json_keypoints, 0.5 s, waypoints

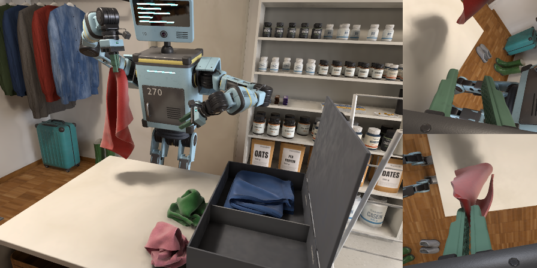R 465 -34 1323, 0 11 -99, 100 10 1, 4. L 388 240 1092, -8 -81 -59, -79 -31 53, 31. Base. Camera 1453 667 1467, -90 -28 -35, -31 95 4
{"right": {"points": [465.5, -46.9, 1442.0, 453.2, -35.2, 1322.6, 477.5, -32.9, 1322.8]}, "left": {"points": [397.3, 336.8, 1162.2, 367.9, 232.1, 1105.4, 408.1, 247.7, 1078.5]}, "base": [0.0, 0.0, 0.000]}

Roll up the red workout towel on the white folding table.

{"right": {"points": [464.8, -47.6, 1442.0, 454.7, -35.8, 1322.6, 474.6, -33.7, 1322.8]}, "left": {"points": [395.0, 336.6, 1161.9, 366.7, 231.9, 1104.6, 407.3, 247.6, 1078.4]}, "base": [0.0, 0.3, 0.000]}
